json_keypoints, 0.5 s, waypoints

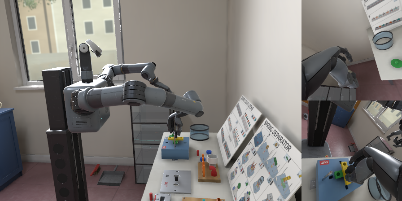R 519 -43 119, -1 1 -100, -65 76 2, 34, tips 17 22 124, 26 72 124, 6 72 124, -13 40 66. L 461 332 214, 1 1 -100, -96 -28 -1, 23, tips 18 -19 108, 26 -73 109, 6 -44 75, -13 -40 66. Base. Camera 479 -1294 573, -7 97 -22, 100 6 -5
{"right": {"points": [519.9, -44.5, 239.3, 536.0, -63.4, 118.8, 501.2, -22.4, 119.7], "thumb": [16.8, 21.7, 123.7], "index": [25.8, 71.9, 124.2], "middle": [5.6, 72.0, 124.4], "ring": [-13.1, 40.3, 66.3]}, "left": {"points": [460.3, 331.5, 334.0, 441.0, 326.4, 213.8, 481.9, 338.3, 214.3], "thumb": [17.6, -19.4, 107.5], "index": [26.4, -73.3, 109.2], "middle": [5.6, -43.6, 74.7], "ring": [-13.1, -40.3, 66.3]}, "base": [0.0, 0.0, 0.000]}

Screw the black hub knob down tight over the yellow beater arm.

{"right": {"points": [522.4, -42.9, 239.6, 546.3, -38.4, 119.1, 493.7, -47.8, 120.1], "thumb": [16.7, 22.1, 123.0], "index": [25.5, 72.0, 124.1], "middle": [5.6, 72.6, 124.4], "ring": [-13.3, 40.3, 66.0]}, "left": {"points": [460.3, 331.2, 334.0, 440.9, 326.0, 213.8, 482.0, 337.9, 214.3], "thumb": [17.5, -19.4, 107.6], "index": [26.6, -73.5, 109.1], "middle": [5.6, -43.7, 74.2], "ring": [-13.2, -40.3, 66.4]}}
